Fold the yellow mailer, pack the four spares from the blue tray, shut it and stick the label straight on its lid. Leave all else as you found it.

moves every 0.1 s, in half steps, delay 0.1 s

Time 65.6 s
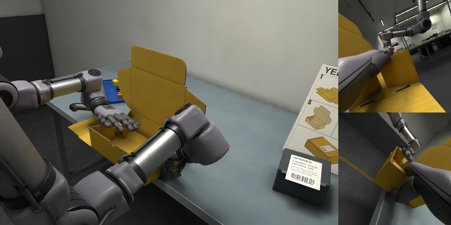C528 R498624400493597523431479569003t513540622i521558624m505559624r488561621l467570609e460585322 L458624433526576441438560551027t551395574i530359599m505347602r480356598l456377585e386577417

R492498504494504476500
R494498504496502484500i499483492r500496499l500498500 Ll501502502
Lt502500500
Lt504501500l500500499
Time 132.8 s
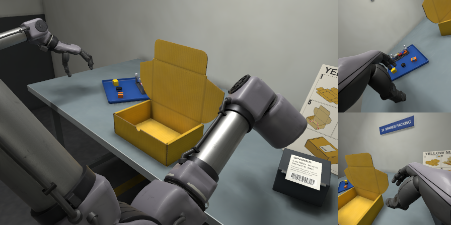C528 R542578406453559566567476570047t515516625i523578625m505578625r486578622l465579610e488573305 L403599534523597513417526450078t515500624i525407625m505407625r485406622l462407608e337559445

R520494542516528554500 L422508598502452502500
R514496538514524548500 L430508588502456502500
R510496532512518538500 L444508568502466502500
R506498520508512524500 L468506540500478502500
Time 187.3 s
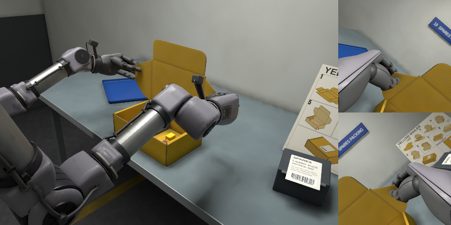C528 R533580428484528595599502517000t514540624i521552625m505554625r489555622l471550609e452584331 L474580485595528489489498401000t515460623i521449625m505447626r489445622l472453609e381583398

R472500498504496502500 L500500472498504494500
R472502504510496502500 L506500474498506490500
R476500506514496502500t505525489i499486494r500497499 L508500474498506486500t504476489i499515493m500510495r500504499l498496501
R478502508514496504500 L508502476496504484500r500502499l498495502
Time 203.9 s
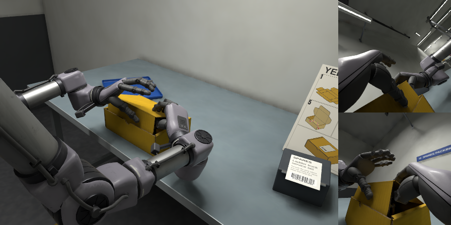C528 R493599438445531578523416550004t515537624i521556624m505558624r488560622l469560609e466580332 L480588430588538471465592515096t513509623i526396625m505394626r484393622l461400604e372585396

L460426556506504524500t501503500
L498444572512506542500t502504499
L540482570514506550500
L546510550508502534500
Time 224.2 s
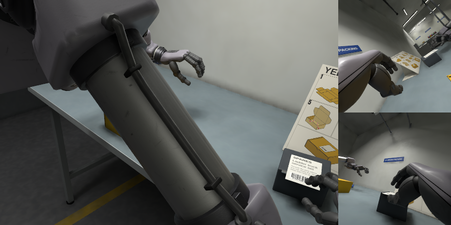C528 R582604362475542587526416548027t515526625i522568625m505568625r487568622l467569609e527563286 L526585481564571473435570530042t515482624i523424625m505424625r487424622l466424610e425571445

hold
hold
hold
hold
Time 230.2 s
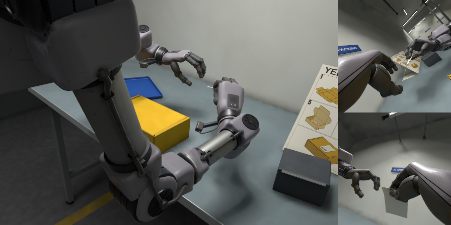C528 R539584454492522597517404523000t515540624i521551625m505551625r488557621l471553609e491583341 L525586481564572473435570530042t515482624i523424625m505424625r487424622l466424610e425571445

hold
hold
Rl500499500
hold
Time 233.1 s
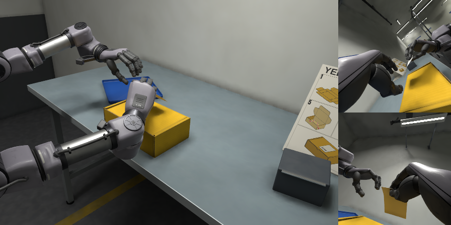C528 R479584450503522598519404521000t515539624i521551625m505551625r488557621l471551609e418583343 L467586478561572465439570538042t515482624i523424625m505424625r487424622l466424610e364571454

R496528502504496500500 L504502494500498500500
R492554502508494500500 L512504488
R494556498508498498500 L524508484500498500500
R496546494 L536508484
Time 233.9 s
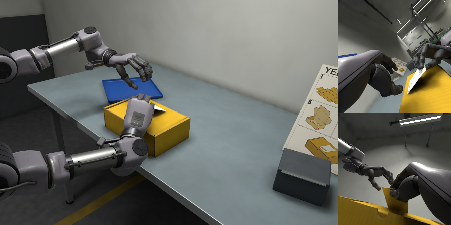C528 R476598449499524597524406523000t515539624i521551625m505551625r488557621l471550609e419582343 L479589472561571466439570537042t515482624i523424625m505424625r487424622l466424610e375568449

R494520492472500524500 L552530458
R496520494474502524500 L548532460
R498512498484502516500t501508498i500494497l500499500 L538536468
Rt501510497i499493497m500495498 L526538478
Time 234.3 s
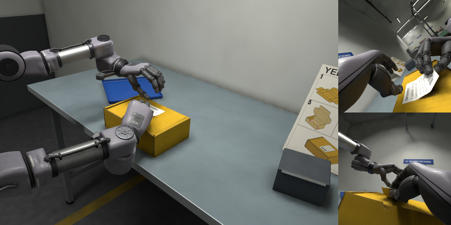C528 R475603447494541591539417539000t515539624i521550625m505551625r488557621l471550609e412584342 L490596463561571466439570537042t515482624i523424625m505424625r487424622l466424610e384564445

R500500500498500500500t501507498i500495498m500496498 L514534488
Rl500499500 L506526496
L502516498
L500514496t499505501
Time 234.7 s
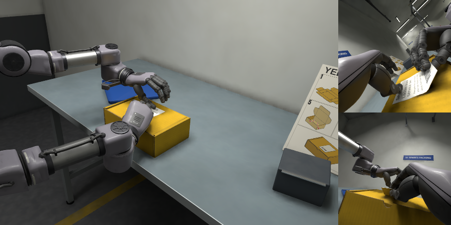C528 R475603447494542591540418541000t515539624i521551625m505551625r488557621l471549609e411584342 L493602461561572466439570537036t516476623i523424625m505424625r487424622l466424610e387561446

Lt499508502
Lt499510502
Lt499512502
Lt498514502
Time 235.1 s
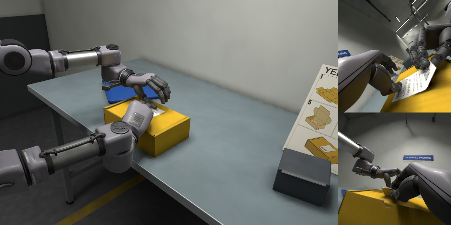C528 R475603447494542591540418541000t515539624i521551625m505551625r488557621l472549609e411584342 L493602461561572466439570537034t516474623i523424625m505424625r487424622l466424610e387561446

Lt498515502
Lt498517502
R498500498 Lt498518501
R498500496 Lt498518501
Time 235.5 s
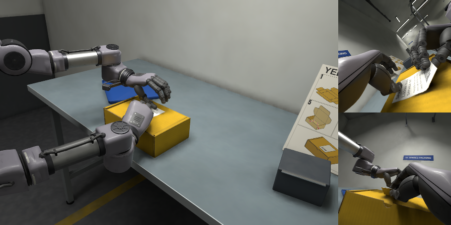C528 R475603447494542591540418541000t515539624i521551625m505551625r488557621l472549609e411584342 L493602461561572466439570537036t516476624i523424625m505424625r487424622l466424610e387561446

Lt497519501
Lt497520501
Lt497521501
Lt497521500
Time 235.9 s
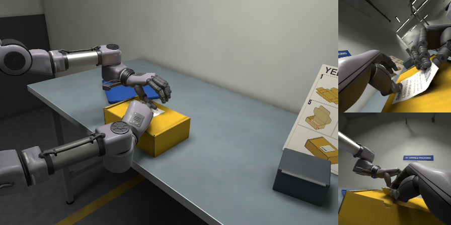C528 R475603447494542591540418541000t515539624i521550625m505551625r488557621l472549609e411584342 L494601461561571466439570537037t516477624i523424625m505424625r487424622l466424610e387561446

Rt500504499i500497499m500498499 Lt497522500
Rt499500500i500499500m500499500 Lt496522500
Rt500499500i500501500m500501500r500501500l500501500 Lt496523500
Lt496523500
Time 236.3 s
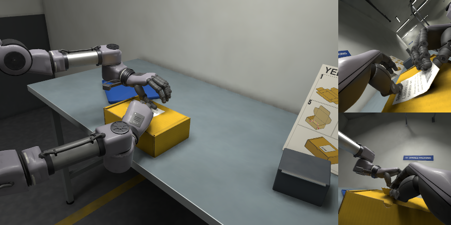C528 R475603447494542591540418541000t515538624i521551625m505551625r488557621l472549609e411584342 L494601461561571466439570537038t516478624i523424625m505424625r487424622l466424610e387561446

Rt500499500i500502500m500502500r500502500l500502500 Lt496524500
Rt500499500i500502500m500502500r500502500l500502500 Lt496525500
Rt500495500i501506500m500505500r500505500l499505500
Rt500492500i501508501m500508500r499506500l498508500 L492516498t496526499
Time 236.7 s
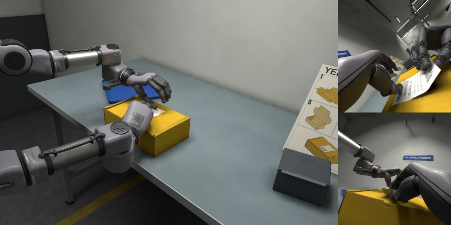C528 R475603447494542591540418541001t515537624i521553625m505554625r488559621l471551609e411584342 L494601461561571466439570537039t516479624i523424625m505424625r487424622l466424610e387561446

Rt500491499i501508500l498511500
Rt500493499i500505500r500502501
Ri500502500m500502500r500499501l499505500
Rr500498500
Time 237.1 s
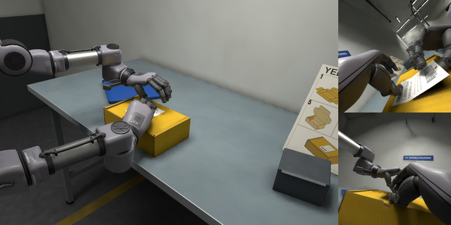C528 R475603447494542591540418541018t515528624i522561625m505561625r488565622l469562609e411584342 L494601461561571466439570537041t516481624i523424625m505424625r487424622l466424610e387561445

R494500494504504506500t501497500i500502500m500503500r500499500l499503500 Lt496523500
R490500490512512514500i500502500 Lt496522500
R484502484514514516500t501496501i500503500m500503500r500502500 Lt495521499
R478504478l500501500 Lt495521499
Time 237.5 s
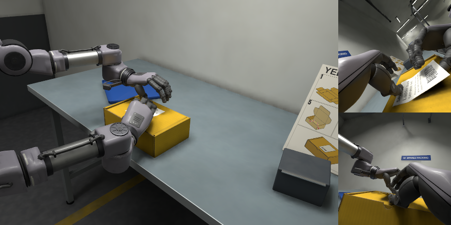C528 R475602447497536593547418534021t513527623i522563625m505564625r488563622l468565609e408585341 L494601461561571466439570537041t517480624i523424625m505424625r487424622l466424610e387562445

R478504470t503493501i500504500m500503500r500504500l499503500 Lt494520499
R478502460t505493500 Lt494519500
R492496446t506492500i500504500m500503500r500503500l499504500 Lt493518500
R516488436t505492500i500503500m500504500r500503500l499503500 Lt494517500
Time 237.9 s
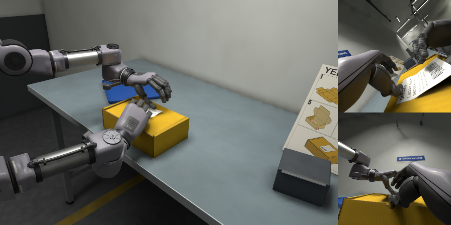C528 R472602442498534594549419531029t514523624i522567625m505567625r487567622l468568609e405586335 L494601461561572466439570537041t515481623i523424625m505424625r487424622l466424610e387562445

R528486448t501499500m500503500 Lt497516500
R516492476t498502500r500502500
Rt498504500i500501500l500501500 Lt499515500
Lt499514500
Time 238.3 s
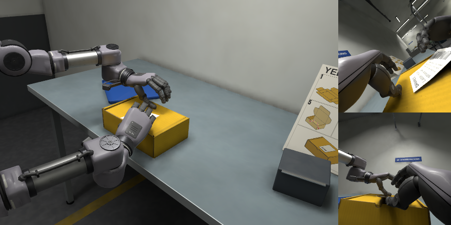C528 R476600433497535594549419531035t516520624i522569625m505570625r487570622l467570609e407586329 L494602461561572466439570537040t513480622i523424625m505424625r487424622l466424610e387562445

Lt499513500
Lt500513501
Lt500512501
Lt501511501
Lt501510501
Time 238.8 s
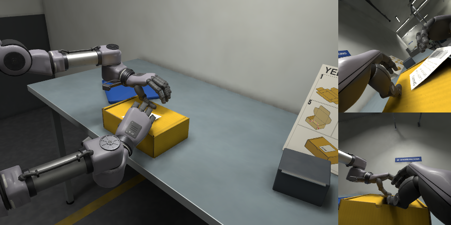C528 R476600433498535594549419531033t515522624i523570625m505570625r487570622l467571609e407586329 L494602461561572466439570537039t514479621i523424625m505424625r487424622l466424610e387561446

Rt499501500 Lt501510501
Lt501509501
Lt502509502
hold
Rt500500501 L494506496
R500500502t500499501 L494494496t502510502
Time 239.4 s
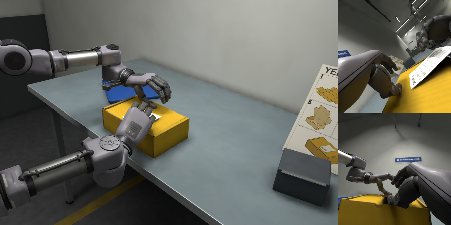C528 R476600433498535594549419531032t514523624i523570625m505570625r487570622l467571609e407586329 L493602461561572466439570537038t515478622i523424625m505424625r487424622l466424610e387562446

R502500504 L494484496t502510502
R504500508 L496474498
R506498510t501500499 L500472500t500503501
R508498510 L500478500t499496501
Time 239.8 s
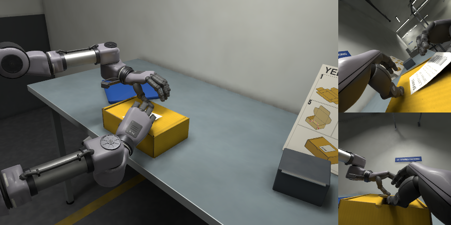C528 R476600434497535594550419531033t514522625i523570625m505570625r487570622l467571609e408586331 L493598461561572466439570537048t517488624i523424625m505424625r487424622l466424610e385564444

R506500506 L496488500t498494501
hold
hold
L500500500
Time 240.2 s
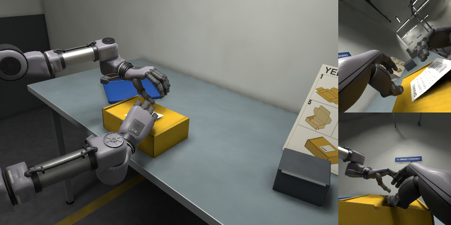C528 R477599435497535594549419531033t515522624i523570625m505570625r487570622l467571609e409586332 L492596461561572466439570537043t515482625i523424625m505424625r487424622l466424610e385564443

hold
hold
R498500504500502500500
R498500510500504500500
R498500514500506500500 L500500500
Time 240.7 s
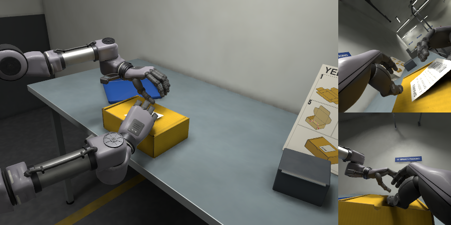C528 R477599436498535594550419531033t515522624i523570625m505570625r487570622l467571609e408586332 L492596461561572466439570537042t515482625i523424625m505424625r487424622l466424610e385564443

R500500518500508500500t499500501
R498500520500510500500
R498500520500510500500
R498502520500508500500
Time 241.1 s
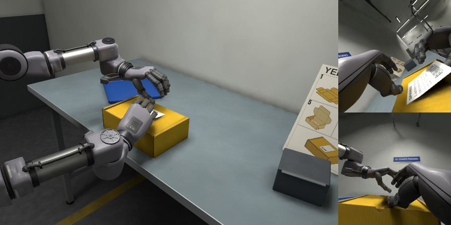C528 R477599440504535594552419528033t514522625i523570625m505570625r487570622l467571609e405586336 L492596461561572466439570537042t515482625i523424625m505424625r487424622l466424610e385564443

R500502518500508500500t501500499
R500500516500508500500
R500500512500506500500
R500500508
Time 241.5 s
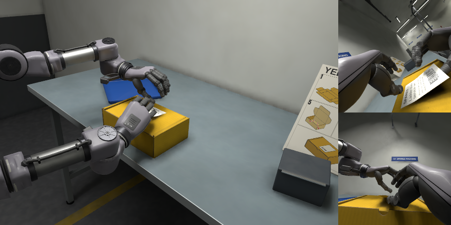C528 R477600444510535593553419525033t515522624i523570625m505570625r487570622l467571609e403585340 L492596461561572466439570537042t515482625i523424625m505424625r487424622l466424610e385564443

hold
R500500500
hold
L502502500
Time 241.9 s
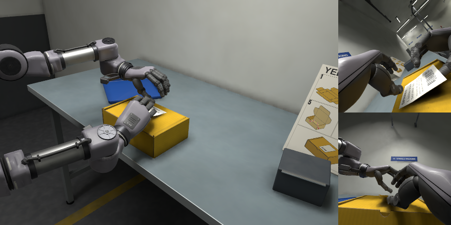C528 R477600444510535593553419524033t515522624i523570625m505570625r487570622l467571609e403585340 L492596461561572466439570537042t515482625i523424625m505424625r487424622l466424610e385564443

L510514498
Rt499500501 L518524496
L516526496
L510522498
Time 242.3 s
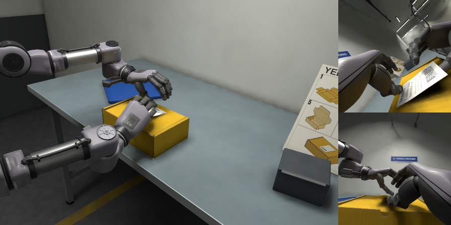C528 R477600444510535593553419524033t515522625i523570625m505570625r487570622l467571609e403585340 L495600460561571466439570537042t515482625i523424625m505424625r487424622l466424610e388561445

L504518500
Rt501500499 L500514500t500501500
L500512498
Lt499506500
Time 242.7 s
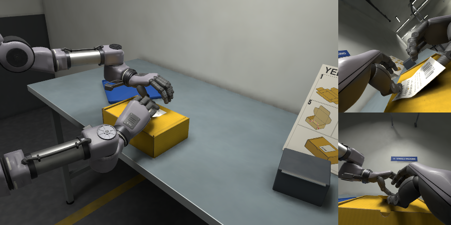C528 R477600444510534593553419524033t514522624i523570625m505570625r487570622l467571609e403585340 L496602460561572466439570537036t516476624i523424625m505424625r487424622l466424610e389559446

Rt501500500 Lt499508501
Lt499509501
L498506498t499510501
Rt500501500 L496498498t499511501
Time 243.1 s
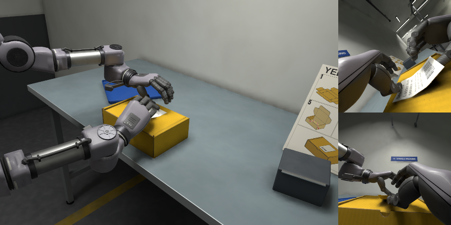C528 R477600444510534593553419524033t515522624i523570625m505570625r487570622l467571609e403585340 L496602460561572466439570537037t516476623i523424625m505424625r487424622l466424610e389559446

L494492500t498512501
Rt500501500 L488486508t499511501
L476484518504500502500
L446490526524504516500t500504500
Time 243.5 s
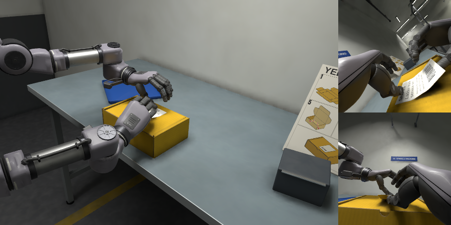C528 R477600444510535593553419524032t515523624i523570625m505570625r487570622l467571609e403585340 L493599462561572467438569538048t514488625i523424625m505424625r487424622l466424610e386562445

L418498532544506534500t500496500
L400504536554506544500t501494500
L400506538556508544500t501494500
L428502528540506532500
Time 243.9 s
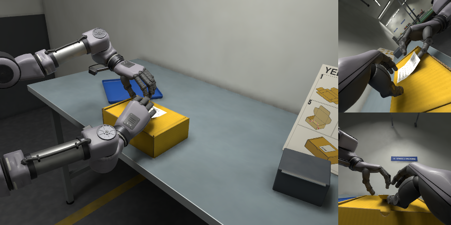C528 R477600444510535593553419524032t515523624i523570625m505570625r487570622l467571609e403585340 L473600471536593495427532560044t515484625i523424625m505425625r487424622l466424610e379570438

L472500512516502514500
Lt500499500
hold
hold
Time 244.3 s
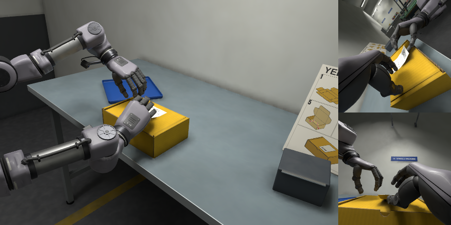C528 R477600444510535593553419524032t515523624i523570625m505570625r487570622l467571609e403585340 L469600472531595502426523563042t515482625i523424625m505425625r487424622l466424610e379571437

hold
hold
L502500498
hold
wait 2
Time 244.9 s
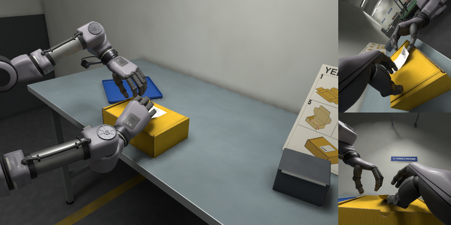C528 R477600444510535593553419524032t515523624i523570625m505570625r487570622l467571609e403585340 L469600472531595502426523563042t515482625i523424625m505425625r487424622l466424610e379571437

Lt502499500i500498500
Lt522491499i501488500m500491502r500498500
Lt545467489i504461493m500475503r498482501l498493499
Lt550446473i506445480m500441491r496461496l495479495
Lt528434458i506450474m500440481r495445484l493467487
Lt497443459m500453476r495452477l492466480
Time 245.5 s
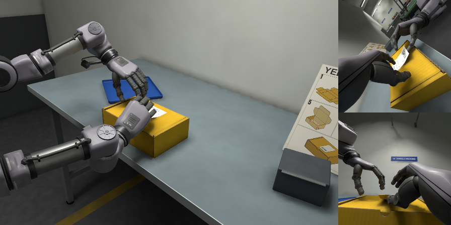C528 R477600444510535593553419524032t515523624i523570625m505570625r487570622l467571609e403585340 L469600472531595502426523563048t568443609i528378614m505381625r484396622l463410607e379571437

Lt485466475i501488489r497476485l495476482
Lt486485490i501495495m500490491r499490491l497488490
Lt493495498m500496496r499494494l499495495
L500510500498500502500l499497497
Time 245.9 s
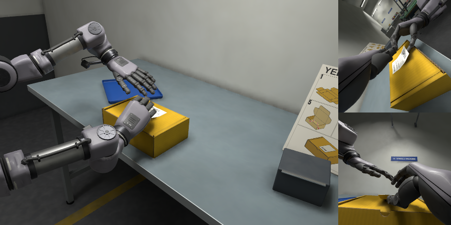C528 R477600444510535593553419524032t515523624i523570625m505570625r487570622l467571609e403585340 L469600472531595502426523563030t558398575i530358598m505348604r480360602l456380588e379571437

L502536498494502504500
L504556498494502506500
L504562498496502504500t501500500
L504554498t501500500
